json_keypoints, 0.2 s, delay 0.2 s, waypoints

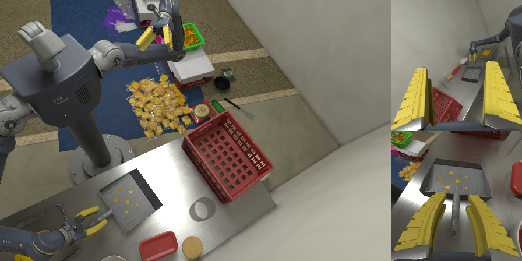R 511 -244 103, 12 78 -62, 99 -16 0, 47. L 221 341 502, 49 -87 -7, -80 -42 -43, 110. Camera 738 -168 1296, -16 41 -90, 73 66 18
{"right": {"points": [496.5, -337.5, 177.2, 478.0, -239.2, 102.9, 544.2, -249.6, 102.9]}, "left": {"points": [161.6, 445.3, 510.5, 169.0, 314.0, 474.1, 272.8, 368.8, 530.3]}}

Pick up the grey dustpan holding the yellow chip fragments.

{"right": {"points": [498.1, -333.5, 166.0, 480.1, -235.3, 91.7, 545.6, -245.6, 91.7]}, "left": {"points": [161.5, 445.3, 510.6, 168.9, 314.0, 474.1, 272.8, 368.8, 530.3]}}
